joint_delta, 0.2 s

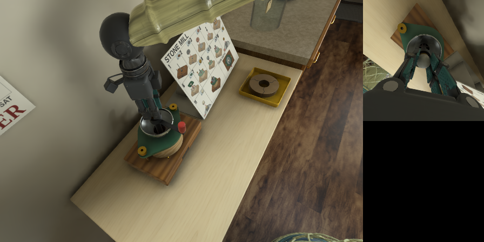R joints 130 13 46 77 -43 -74 5, 847 -25 232, -1 0 -100, 58 -81 0, 27. Torso joints 577. Camera 526 183 675, 41 -41 -82, -80 -58 -12

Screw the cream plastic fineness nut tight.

R526474448501552527750494
